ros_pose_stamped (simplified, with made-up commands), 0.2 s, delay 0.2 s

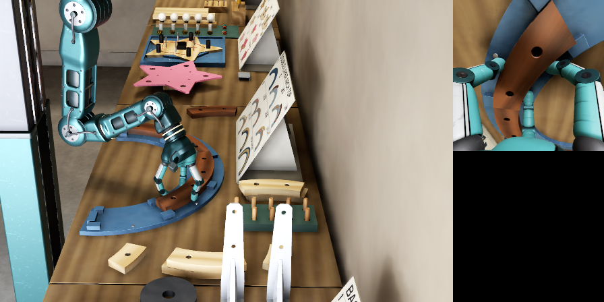R 315 -109 882, 1 0 -100, -79 61 0, 64, tips 0 -47 153, 32 19 152, -32 19 151. Base. Camera 383 -1664 1788, 3 89 -45, 100 -3 2
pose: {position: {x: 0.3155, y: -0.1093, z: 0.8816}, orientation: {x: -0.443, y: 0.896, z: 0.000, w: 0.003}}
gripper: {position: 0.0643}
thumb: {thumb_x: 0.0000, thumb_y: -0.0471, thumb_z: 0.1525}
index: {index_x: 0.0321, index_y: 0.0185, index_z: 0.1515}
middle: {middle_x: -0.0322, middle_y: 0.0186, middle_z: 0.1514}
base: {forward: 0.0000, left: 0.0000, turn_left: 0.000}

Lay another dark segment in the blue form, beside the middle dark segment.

pose: {position: {x: 0.3156, y: -0.1094, z: 0.8772}, orientation: {x: -0.443, y: 0.896, z: -0.001, w: 0.003}}
gripper: {position: 0.0606}
thumb: {thumb_x: 0.0000, thumb_y: -0.0440, thumb_z: 0.1520}
index: {index_x: 0.0365, index_y: 0.0210, index_z: 0.1514}
middle: {middle_x: -0.0367, middle_y: 0.0211, middle_z: 0.1514}
base: {forward: 0.0002, left: 0.0000, turn_left: 0.000}
